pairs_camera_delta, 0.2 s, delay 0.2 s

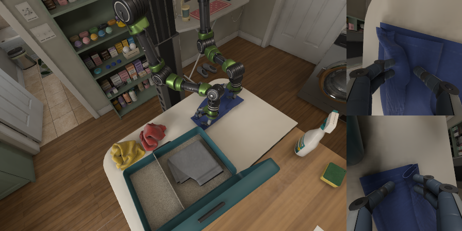R 173 19 1026, -34 33 88, -44 -88 16, 34, tips 0 -27 146, 12 25 146, -12 25 146. L 355 -146 1115, -17 22 96, 70 72 -4, 35, tips 0 26 146, 12 -25 146, -12 -25 146. Base. Camera 895, -13 -58 -81

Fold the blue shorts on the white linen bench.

R: position x=-12 y=-10 z=+12 rotation rx=+0.0 ry=+0.1 rz=-0.1 grip=+1 thumb thumb_x=+0 thumb_y=+0 thumb_z=+0 index index_x=+0 index_y=+0 index_z=+0 middle middle_x=+0 middle_y=+0 middle_z=+0 | L: position x=-13 y=-10 z=+11 rotation rx=-0.1 ry=+0.0 rz=+0.0 grip=+1 thumb thumb_x=+0 thumb_y=+0 thumb_z=+0 index index_x=+0 index_y=+0 index_z=+0 middle middle_x=+0 middle_y=+0 middle_z=+0
